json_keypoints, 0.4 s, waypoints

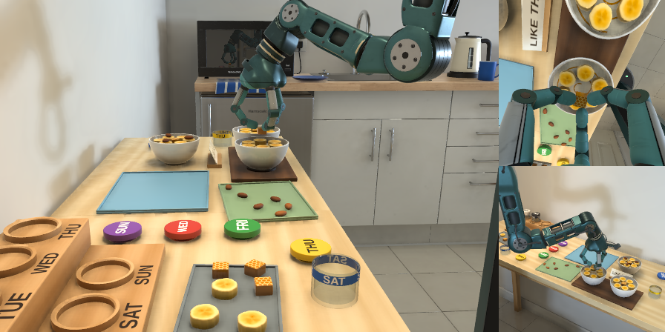R 404 -161 918, 0 0 -100, -100 1 0, 20, tips 0 -19 136, 15 9 136, -16 9 136. Base. Camera 248 832 1109, 18 -95 -26, -98 -18 0
{"arm": {"points": [404.3, -161.4, 1037.7, 424.2, -161.5, 917.7, 384.4, -161.2, 917.7], "thumb": [0.0, -18.6, 136.2], "index": [15.3, 8.8, 136.2], "middle": [-15.9, 9.2, 136.1]}, "base": [0.0, 0.0, 0.000]}

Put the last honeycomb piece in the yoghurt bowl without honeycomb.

{"arm": {"points": [403.8, -161.6, 1010.6, 416.2, -161.6, 890.6, 391.3, -161.5, 890.6], "thumb": [0.0, -16.6, 135.1], "index": [12.4, 6.9, 134.9], "middle": [-13.0, 7.2, 133.9]}}
